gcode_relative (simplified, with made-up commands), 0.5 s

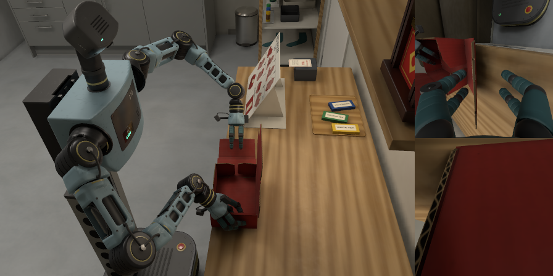R 469 -105 29, 69 0 -72, 0 100 -1, 2, tips 18 -18 129, 19 1 128, -19 2 130, -19 -17 130. L 427 239 57, 5 -64 -76, -5 76 -64, 58, tips 18 37 131, 19 -37 131, -19 -37 131, -19 37 131. Base. Camera 549 -808 1033, -17 73 -66, 98 16 -8

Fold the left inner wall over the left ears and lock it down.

T1 G91 G1 X0.0 Y0.0 Z0.0 A0.0 B0.0 C0.0 S0.0
T2 G91 G1 X5.0 Y-57.7 Z57.4 A0.1 B0.1 C-0.4 S57.4
